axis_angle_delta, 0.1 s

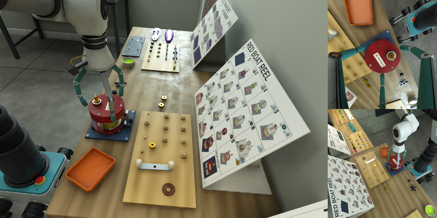R 467 -6 96, 0 0 -100, -54 84 0, 122, tips 0 -67 199, 59 34 200, -58 34 200. Base. Camera 662 -470 530, -2 73 -68, 99 8 6

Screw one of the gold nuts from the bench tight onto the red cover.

position: 0.1 0.0 1.4; rotation: 0.18 0.86 -0.47 0.1; gripper: 12.2; thumb: 0.0 0.0 0.0; index: 0.0 0.0 0.0; middle: 0.0 0.0 0.0
base: 0.0 0.0 0.0
